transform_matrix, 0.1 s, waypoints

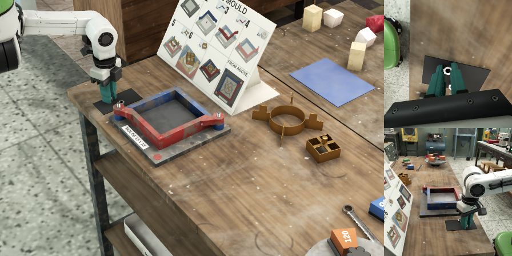R 718 258 18, 0 0 -100, 91 41 0, 16. Base. Camera 30 -1167 1164, 44 63 -63, 81 -58 -1
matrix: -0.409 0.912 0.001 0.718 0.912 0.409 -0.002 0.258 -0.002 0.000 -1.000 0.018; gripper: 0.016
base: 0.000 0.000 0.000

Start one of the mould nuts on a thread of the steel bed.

matrix: -0.507 0.862 0.000 0.718 0.862 0.507 -0.002 0.258 -0.002 0.000 -1.000 0.031; gripper: 0.000
